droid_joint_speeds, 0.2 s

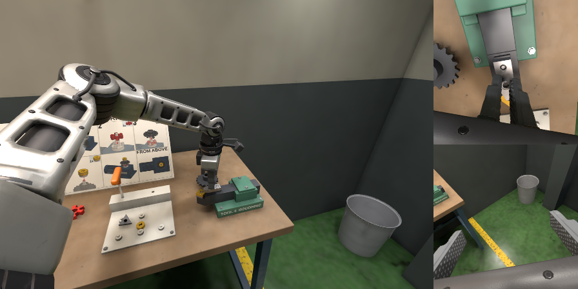R joints 124 127 -36 138 -43 93 8, 165 -330 426, 85 23 -47, 32 -94 12, 110. L joints -63 133 39 80 -65 65 -40, 502 361 107, 0 1 -100, -86 -50 0, 12. Torso joints 451. Base. Head 36 26. Camera 114 55 495, 72 53 -44, 59 -81 0

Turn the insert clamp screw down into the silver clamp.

[0.01, 0.01, 0.00, 0.01, 0.01, 0.00, 0.00, 0.00, -0.05, -0.07, 0.12, 0.04, -0.11, 0.04, -2.00, 0.93, 0.003, 0.000, 0.000, 0.00, 0.00, 0.00]
